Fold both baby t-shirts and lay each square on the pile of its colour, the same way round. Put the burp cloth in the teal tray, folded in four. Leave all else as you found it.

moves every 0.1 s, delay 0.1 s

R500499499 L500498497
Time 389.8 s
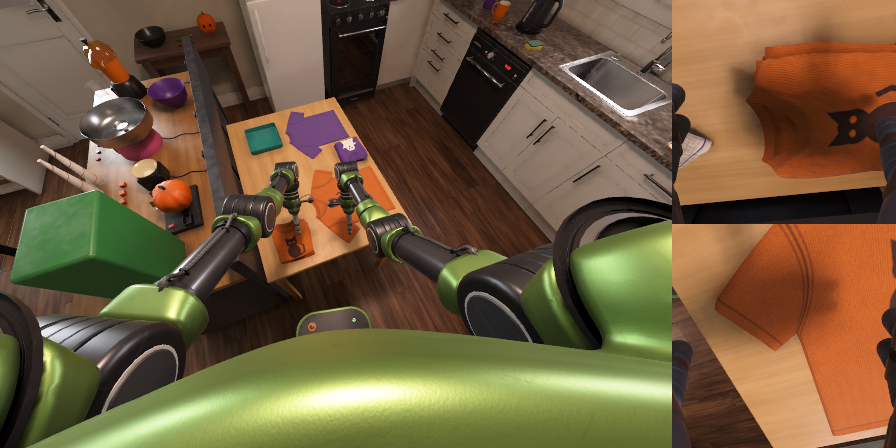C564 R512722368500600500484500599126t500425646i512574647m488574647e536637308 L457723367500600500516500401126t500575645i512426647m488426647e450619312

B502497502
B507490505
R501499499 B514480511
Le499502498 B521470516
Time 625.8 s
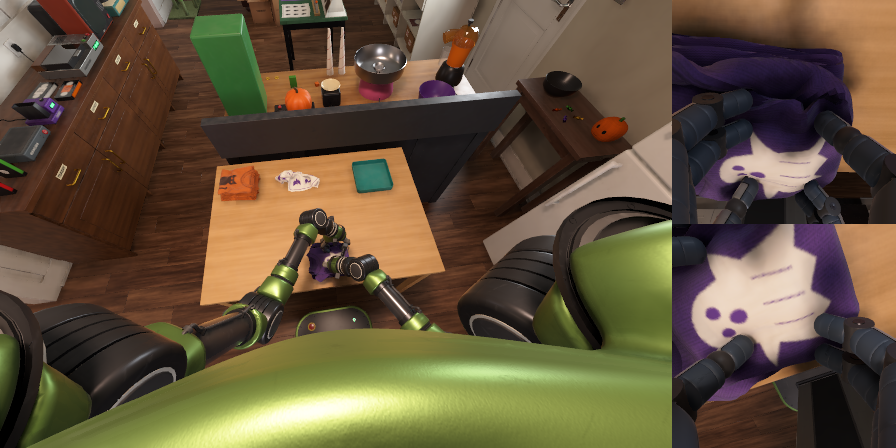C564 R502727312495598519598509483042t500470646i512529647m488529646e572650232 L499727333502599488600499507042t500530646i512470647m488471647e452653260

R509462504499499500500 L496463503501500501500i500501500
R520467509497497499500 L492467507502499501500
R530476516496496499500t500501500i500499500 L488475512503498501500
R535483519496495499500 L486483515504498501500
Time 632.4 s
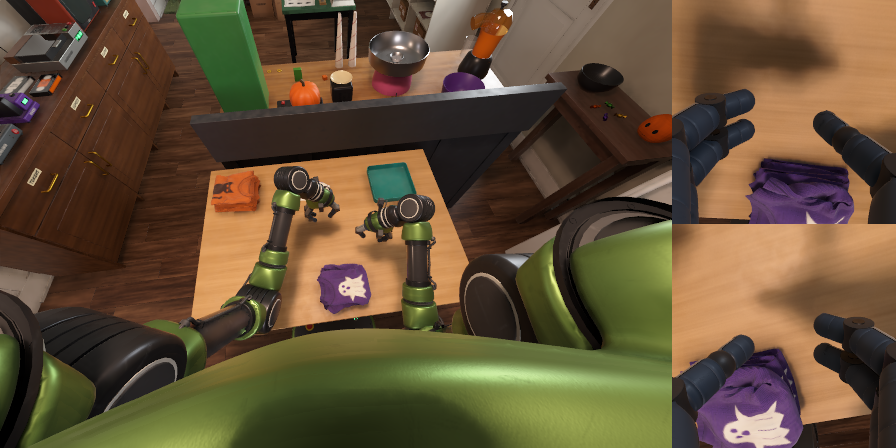C564 R532680328496600506600505496041t500470646i512529647m488528647e554654242 L488680347500600500599500513040t500529646i512472647m488472647e451651265

R484501534499502500500t500504499i500497499m500496499 L480502522500487500500
R479502543499503500500t500502500i500498500m500498500 L476503529500483500500
R475503549499504500500t500504499i500497499m500497499 L473504532500481500500t500496499i500504499m500503499
R474504550499505500500t500501500i500498500m500499500 L473505532500480500500t500499500i500501500m500501500
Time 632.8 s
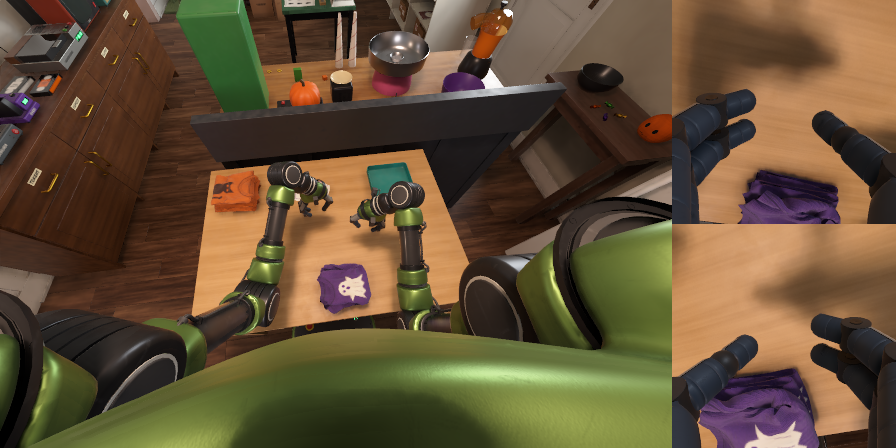C564 R525681342496600505600504493035t500473645i512526646m488526647e554655257 L480681356500600500595500532037t500528645i512473647m488473647e450650269

R473505550500505500500t500503500m500497500 L473507531501480500500t500496499i500503499m500503499
R473506549500505499500t500500501i500499501m500499501 L475507532501479500500t500500501i500500501m500500501
R473507548500505499500t500503500i500499500m500498500 L475509532501479500500t500496499i500503499m500502499
R472508548499505499500t500500501i500499500m500499500 L476510532501479501500t500500501i500500501m500500501
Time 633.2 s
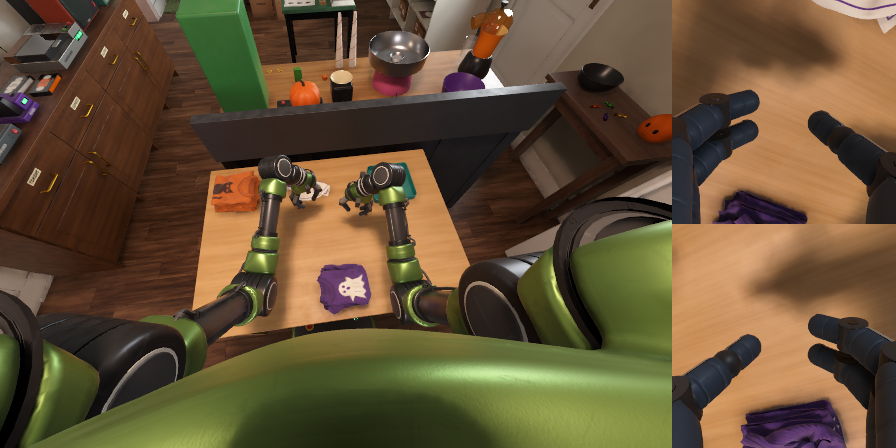C564 R517683357497600504599503487032t500475645i512525646m488524647e551654270 L472684366501600500586500552034t500526645i512475647m488475647e448649273

R471509547499505500500t500501500i500499500 L477512531500480501500m500501500
R471510547499506500500i500501500 L478512531500480501500t500501500i500500501m500499500
R471513545499506500500i500499500 L479515530501480500500i500501500m500501500
R470516544499507499500t500501500i500501500 L481517529501480500500
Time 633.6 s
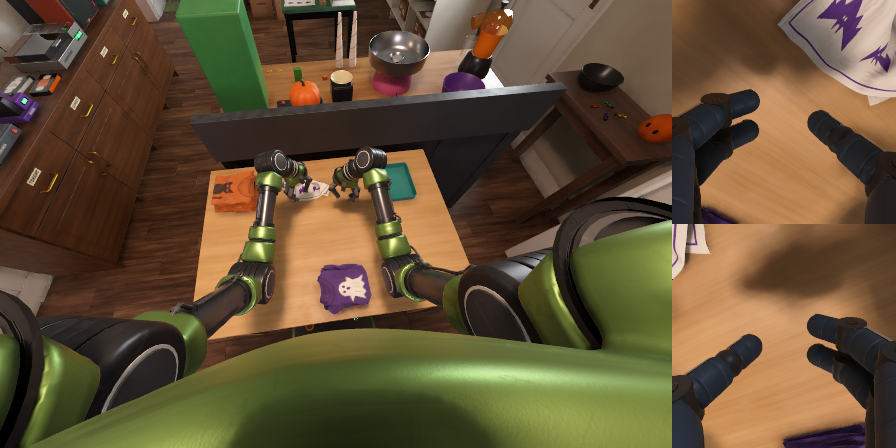C564 R505687376498600502598502480031t500476646i512524646m488523647e545649289 L463689379500600499568501573033t500525645i512475647m488475646e447645280

R471518540499507499500t500504499i500498500m500497499 L483519527501481500500
R473518536499506499500t500501500m500499500 L485519524501482500500
R478515529500505500500 L488516519501486500500
R484511521500504500500t500498500 L492512513501490500500
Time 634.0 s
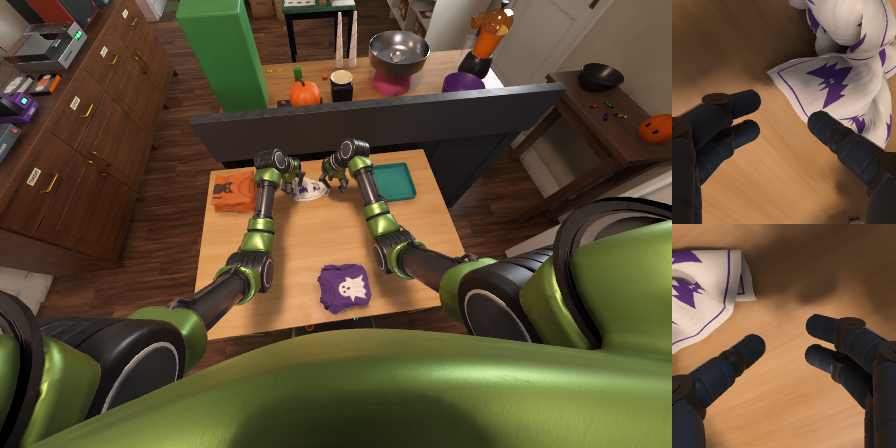C564 R496694389500600499596500472027t500478645i512523646m488522646e539642302 L457696387501600499550500586032t500525645i512476647m488476647e446642286

R491506511 L495506507501494501500
hold
hold
R500499499501500500500
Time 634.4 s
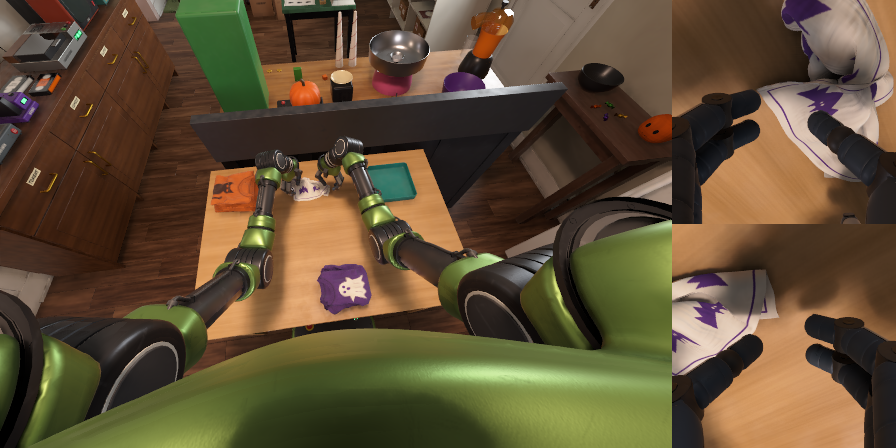C564 R493696392500600499595500470029t500476645i512523646m488522647e538639305 L456697389500600500546500589032t500525645i512476647m488476647e446642287

hold
L501501499
L501505499499499500500
L501511499499497500500i500501499
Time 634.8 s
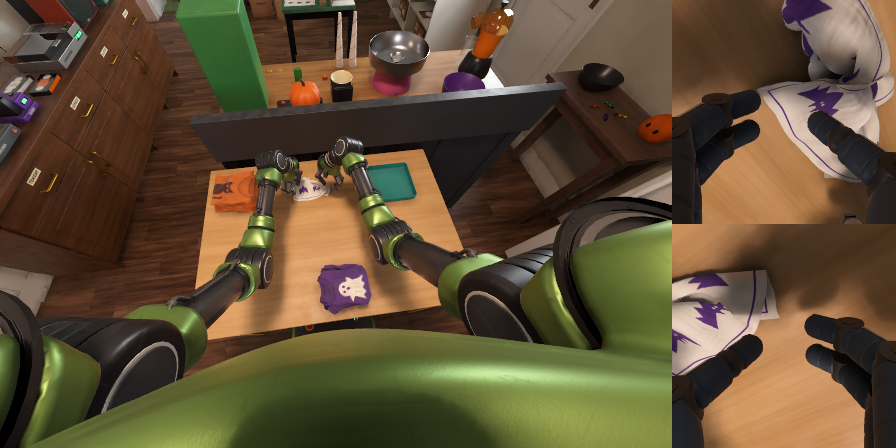C564 R493696392500600500595500470029t500476645i512523646m488522647e538640305 L456698390500600500546500589032t500525645i512476647m488476647e446642287

L501518499499495500500t500497499i500504499m500503499
L501524498498494499500t500498500i500501500m500501500
L501526498498494499500t500497500i500502500m500503500
L501525498498494500500t500494499i500505499m500505499
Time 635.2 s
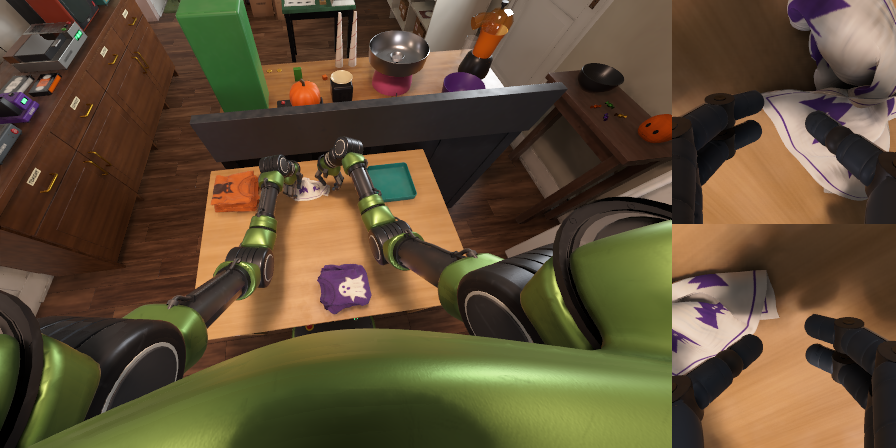C564 R493696392500600500595500470029t500476645i512523646m488522647e537640305 L456705389500600498541502591029t500523645i512478646m488477646e446641288

L501519499499495500500t500501500i500499500m500500501
L501512499i500498500m500498500
L500507498500498500500t500503501
L500504498
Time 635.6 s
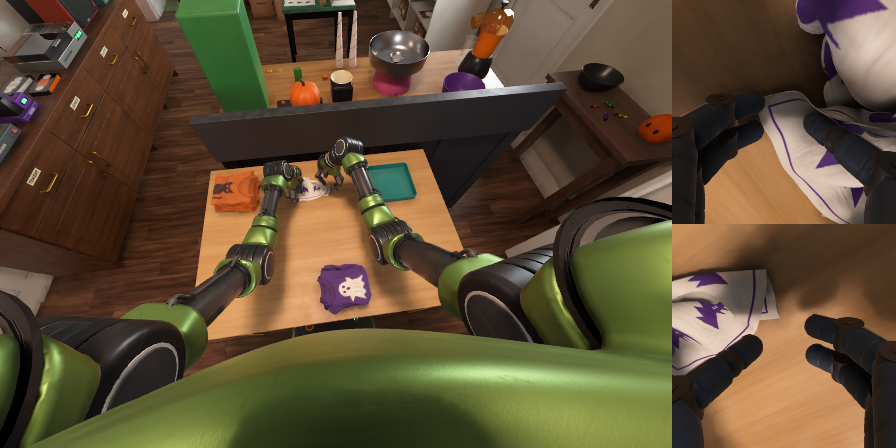C564 R493696392500600500595500470029t500476645i512523646m488522647e538640305 L457711389501600496535503593028t500523645i512478646m488478646e447640289

hold
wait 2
Lt500498500i500502500m500502500
Lt500491497i500507498m500507498
Lt500485495i500512497m500512497
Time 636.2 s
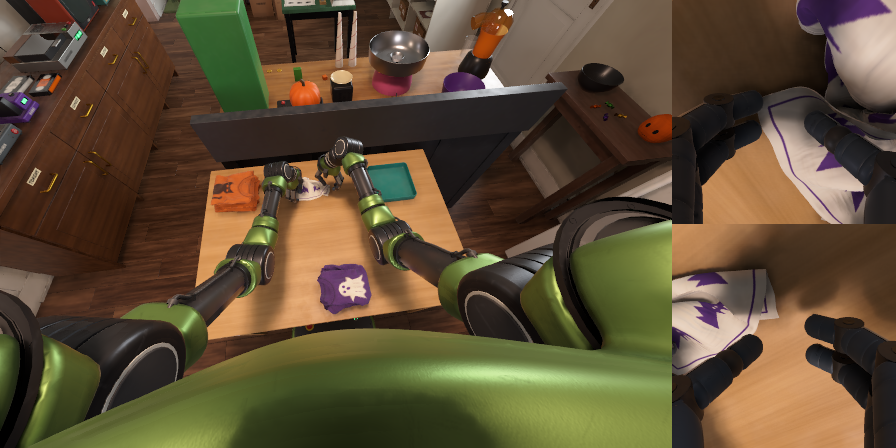C564 R493696392500600500595500470029t500476645i512523646m488522647e537640305 L457712389501600497535503594027t500523645i512478646m488478646e447640289

Lt500485495i500512497m500512497
L500499499t500492498i500507499m500507499
Lt500498500
Lt500502502i500500501m500500501
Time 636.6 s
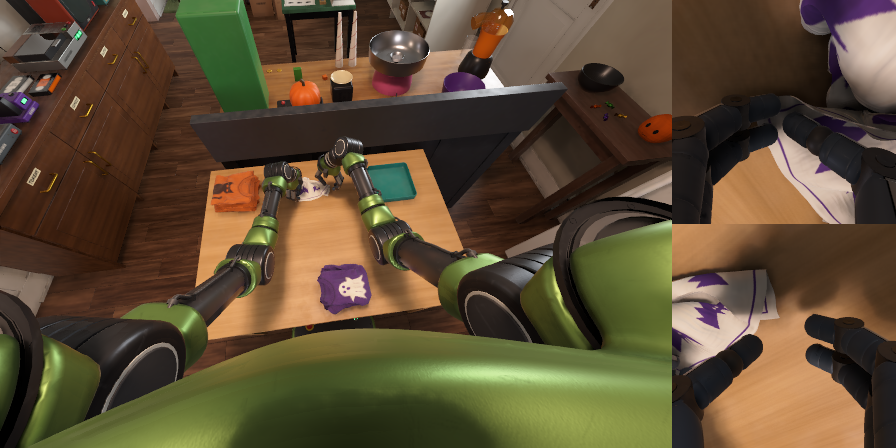C564 R493696392500600500595500470029t500476645i512523646m488522647e538640305 L457712389501600496535503594002t500509642i512489644m488489644e447640289

Lt500503502i500499501m500499501
Lt500505503i500497502m500497502
Lt500507503i500496502m500496502
hold
Lt500501501i500499500m500500501
Lt500495499i500505499m500505499
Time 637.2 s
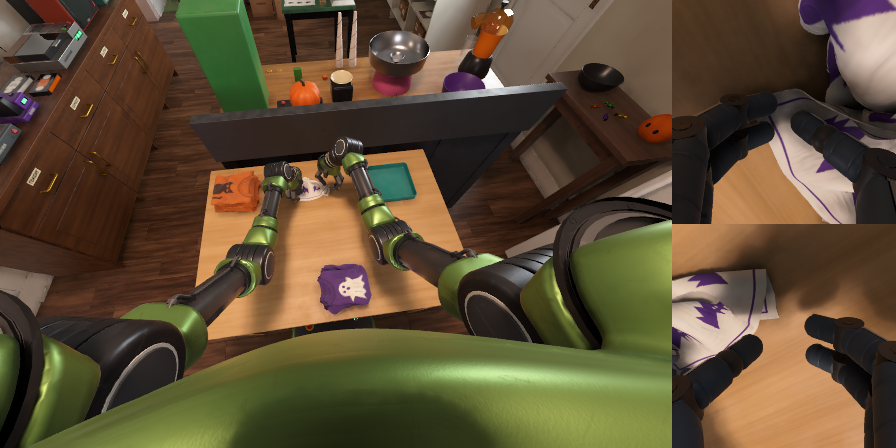C564 R493696392500600500595500470029t500476645i512523646m488522647e538640305 L457712389501600496535503594011t500514644i512486646m488486646e447640289

Lt500489496i500509497m500509497
Lt500489495i500509497m500510496
Lt500489495i500509496m500509496
Lt500495498i500505498m500505498
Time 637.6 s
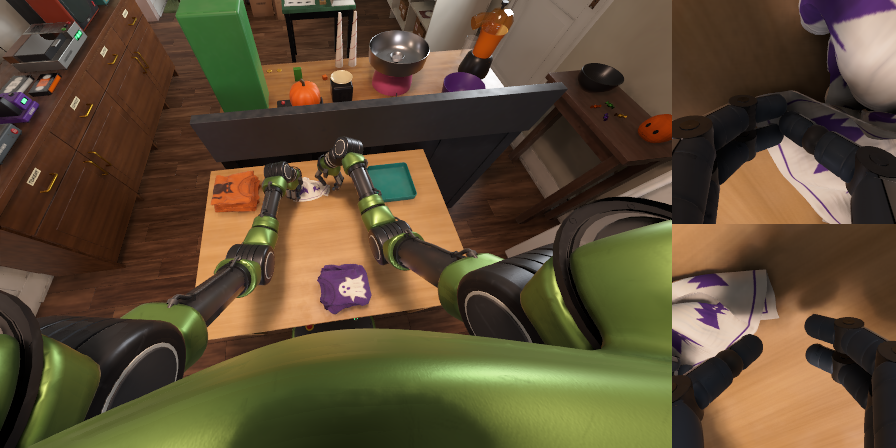C564 R493696392500600500595500470029t500476645i512523646m488522647e538640305 L457712389501600496535503594000t500503640i512495643m488495643e447640289

Lt500493497i500507498m500506498
Lm500506498
Lt500507504i500495503m500495503
Lt500501502i500500501m500500501
Lt500504505i500499503m500499503
Li500501502m500501502
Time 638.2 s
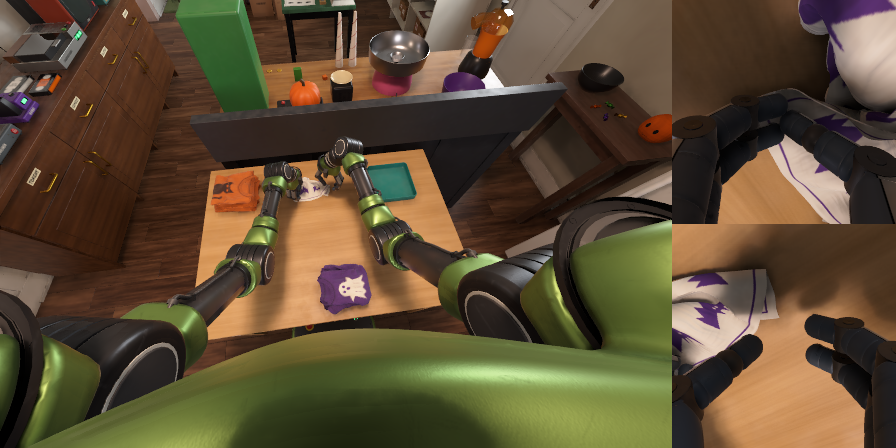C564 R493696392500600500595500470029t500476645i512523646m488522647e538640305 L457712389501600496535503594000t500506643i512494645m488494645e447640289

Lt500500502i500502501m500502501
Lt500497500i500504500m500504500
Lt500496500i500505500m500505500
Lt500496500m500505500
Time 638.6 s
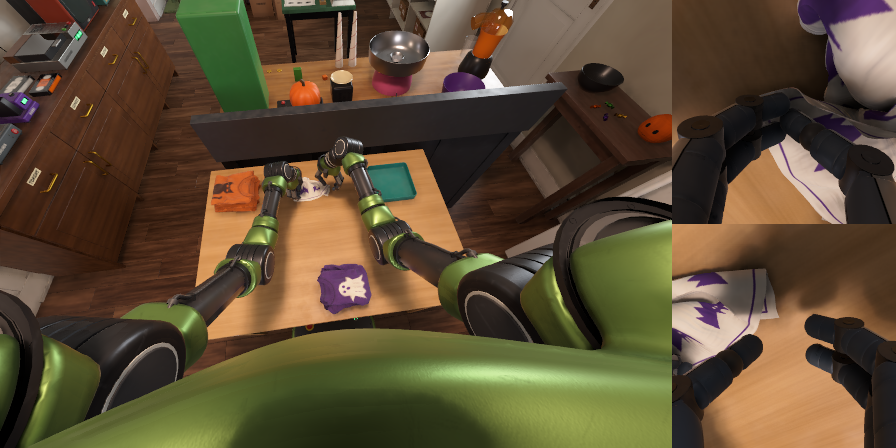C564 R493696392500600500595500470029t500476645i512523646m488522647e537640305 L457712389501600496535503594000t500505645i512496647m488496647e447640289

Lt500495498i500505498m500505498
Lt500483491i500514493m500514493
Lt500473482i500522487m500522487
Lt500472481i500524486m500524486
hold
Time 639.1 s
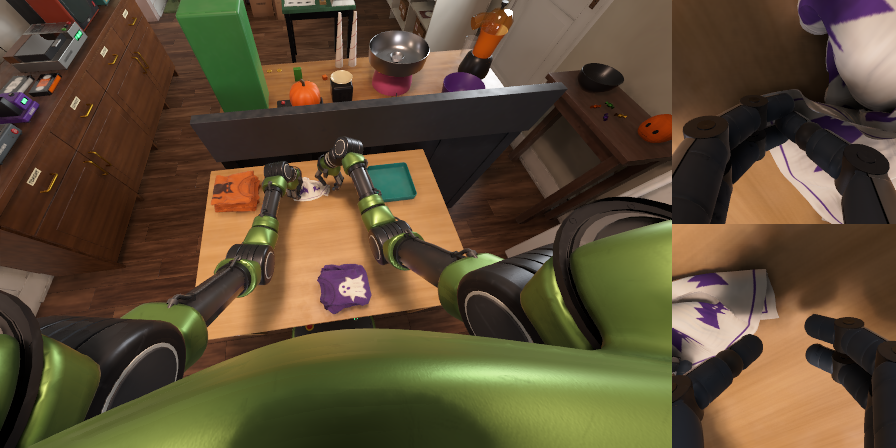C564 R493696392500600500595500470029t500476645i512523646m488522647e538640305 L457712389501600496535503594000t500500643i512499646m488499646e447640289

Lt500477484i500521488
Lm500519488
hold
Li500518489
hold
Li500518489
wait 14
L500494499
L500488500
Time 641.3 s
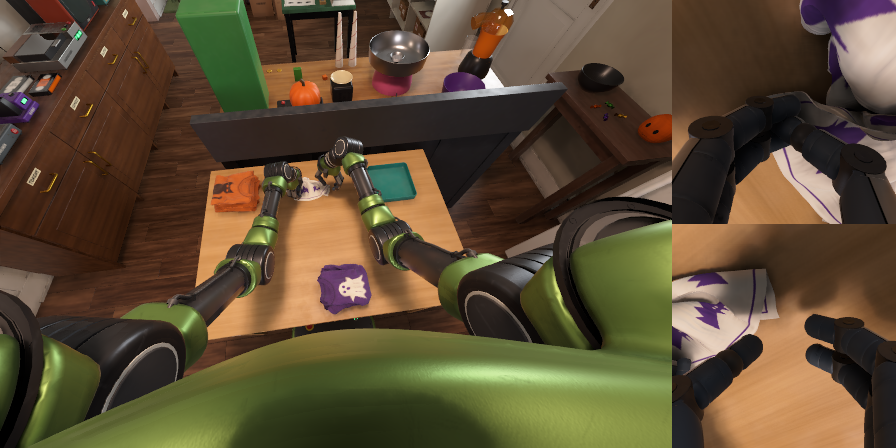C564 R493696392500600500595500470029t500476645i512523646m488522647e538640305 L457712389501600496535503594000t500499642i512502645m488502645e447640289

L500480501
L500475503
L500472506
L500471509501501500500
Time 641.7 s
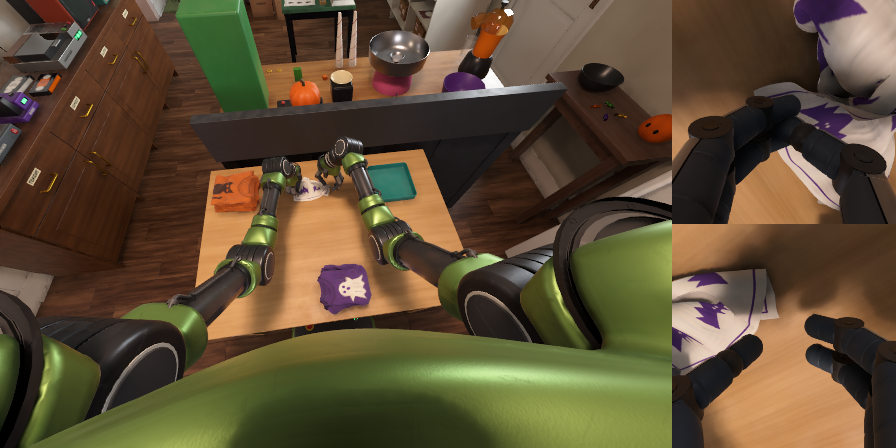C564 R493696392500600500595500470029t500476645i512523646m488522647e538640305 L457706390501600496535503594000t500499642i512502645m488502645e447640289

L500473512502502500500t500507503i500494502m500494502
L501475514504503501500i500493502m500493502
L502478516505503501500t500507503
L503482516505504501500t500502500i500499500m500499500
